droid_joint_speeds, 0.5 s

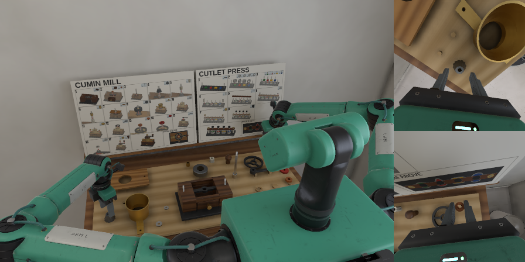R joints 107 42 -121 84 -94 52 46, 759 -306 123, 43 0 -90, 0 -100 0, 22. L joints 93 69 -104 99 -90 80 -32, 558 449 66, -2 0 -100, -88 -47 2, 52. Torso joints 645. Camera -290 343 932, 80 -23 -55, -27 -96 0

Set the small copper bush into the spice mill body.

[0.24, -0.08, 0.08, 0.30, 0.02, 0.26, 0.31, 1.00, 0.00, 0.00, 0.00, 0.00, 0.00, 0.00, 0.00, 0.53, 0.000]
